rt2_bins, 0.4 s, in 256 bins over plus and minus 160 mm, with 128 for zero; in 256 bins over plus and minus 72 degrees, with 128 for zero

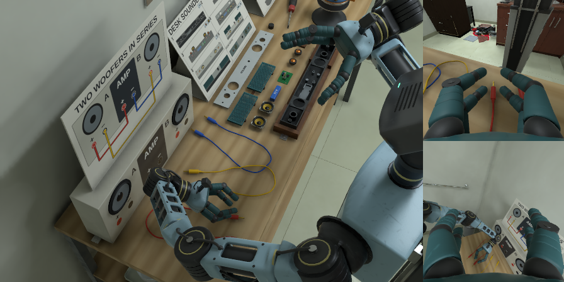R 302 11 617, 35 91 -24, 90 -25 34, 112, tips 19 -66 131, 19 66 131, -19 66 131, -19 -66 131. L 398 104 70, -73 -53 -43, -59 81 0, 22, tips 19 19 131, 19 -19 131, -19 -19 131, -19 19 131. Base. Camera 8 603 1266, 40 -43 -81, -74 -67 -1

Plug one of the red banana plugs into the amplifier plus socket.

0 128 128 128 128 128 128 0 128 128 128 128 128 128 128 128 128 128 128 128 128 128 126 128 128 128 209 128 127 128 128 130 128 128 130 128 128 126 128 128 128 128
